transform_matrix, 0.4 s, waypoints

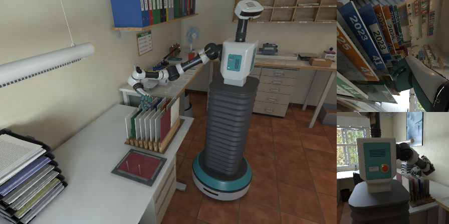R 493 -464 234, 54 20 -82, -25 97 7, 13, tips 15 33 124, 21 61 126, 4 61 126, -12 62 122, -28 64 109. Base. Camera 1350 291 864, -72 -47 -51, -53 85 -4
matrix: -0.802 -0.248 0.544 0.493 -0.164 0.966 0.199 -0.464 -0.575 0.071 -0.815 0.234; gripper: 0.013; thumb: 0.015 0.033 0.124; index: 0.021 0.061 0.126; middle: 0.004 0.061 0.126; ring: -0.012 0.062 0.122; little: -0.028 0.064 0.109
base: 0.000 0.000 0.000

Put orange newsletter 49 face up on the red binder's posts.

matrix: -0.803 -0.246 0.543 0.494 -0.164 0.967 0.196 -0.468 -0.573 0.068 -0.817 0.216; gripper: 0.014; index: 0.021 0.061 0.125
base: 0.000 0.000 0.001
